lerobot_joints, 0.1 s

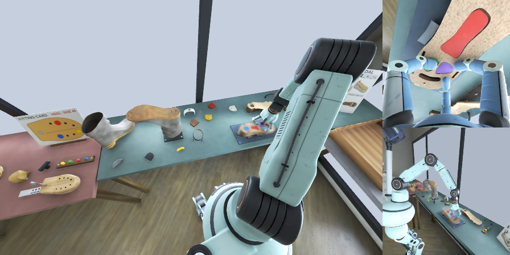R joints 52 43 99 11 33 -54, 298 -417 27, 1 -1 -100, 99 -13 1, 35, tips 0 -28 132, 20 11 131, -23 13 132. Torso joints 279. Base. Camera 37 183 717, 51 -21 -84, -38 -93 0
{"j1.pos": 52.0, "j2.pos": 43.2, "j3.pos": 99.1, "j4.pos": 11.3, "j5.pos": 32.5, "j6.pos": -54.0, "grip.pos": 25, "thumb_x.pos": 0.0, "thumb_y.pos": -27.8, "thumb_z.pos": 132.4, "index_x.pos": 20.1, "index_y.pos": 11.5, "index_z.pos": 130.6, "middle_x.pos": -22.8, "middle_y.pos": 12.6, "middle_z.pos": 132.4, "t1.pos": 279.5, "forward.pos": 0.0, "left.pos": 0.0, "turn_left.pos": 0.0}

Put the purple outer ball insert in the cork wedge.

{"j1.pos": 51.7, "j2.pos": 43.3, "j3.pos": 99.2, "j4.pos": 10.9, "j5.pos": 32.3, "j6.pos": -53.5, "grip.pos": 30, "thumb_x.pos": 0.0, "thumb_y.pos": -27.7, "thumb_z.pos": 132.3, "index_x.pos": 27.5, "index_y.pos": 16.0, "index_z.pos": 133.5, "middle_x.pos": -23.6, "middle_y.pos": 13.4, "middle_z.pos": 132.4, "t1.pos": 279.4, "forward.pos": 0.0, "left.pos": 0.1, "turn_left.pos": 0.0}
